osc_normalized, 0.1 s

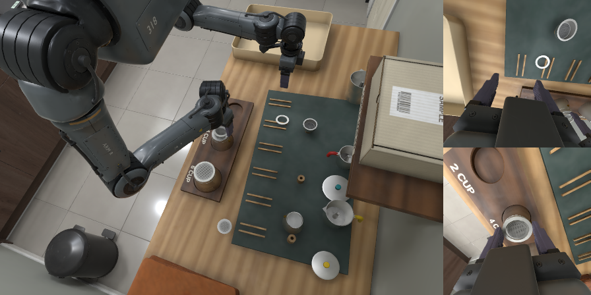R 134 9 108, 0 -1 -100, 97 -24 1, 63. L 312 250 168, 0 0 -100, 0 -100 0, 76. Base. Camera 412 -432 970, -26 38 -89, 93 34 -13

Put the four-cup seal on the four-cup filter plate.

[-0.001, 0.005, 0.002, 0.000, 0.000, 0.000, -0.28, 0.000, 0.000, 0.000, 0.000, 0.000, 0.000, -0.61, 0.000, 0.000, 0.000]
